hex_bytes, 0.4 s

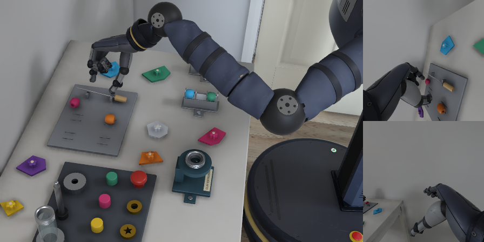R 32 697 1388, -48 62 -63, -88 -40 27, 96, tips 15 -12 123, 21 106 124, 4 106 125, -13 107 122, -28 104 102. L -144 792 923, -33 84 -42, 79 0 -61, 29, tips 15 -16 124, 15 -77 126, 6 -43 74, -10 -40 66, -22 -39 59. Camera 866, 3 70 71, 100 -5 0

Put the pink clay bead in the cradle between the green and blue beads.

8008008008008008000008008008008008008008008008008008008008008008006DF5EE98265B7EE576B1E800800800800800800800800800800800800800800800
